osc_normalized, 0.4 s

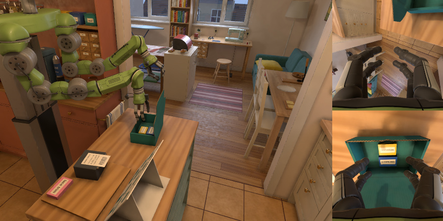R 580 39 134, 14 0 -99, 1 100 0, 82, tips 18 -49 147, 18 49 147, -18 49 147, -18 -49 147. L 632 281 297, 57 0 -82, -82 -1 -57, 26, tips 18 21 147, 18 -21 147, -18 -21 147, -18 21 147. Base. Camera 883 -1007 808, -13 85 -51, 98 17 3

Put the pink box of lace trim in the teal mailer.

[-0.046, -0.299, 0.011, 0.004, 0.021, -0.222, -0.14, 0.000, 0.033, 0.000, 0.000, -0.038, 0.000, 0.000, -0.030, 0.000, 0.000, 0.028, 0.000, 0.002, 0.003, -0.002, 0.000, 0.000, 0.000, 0.58, 0.000, 0.000, 0.000, 0.000, 0.000, 0.000, 0.000, 0.000, 0.000, 0.000, 0.000, 0.000, 0.000, 0.000, 0.000]
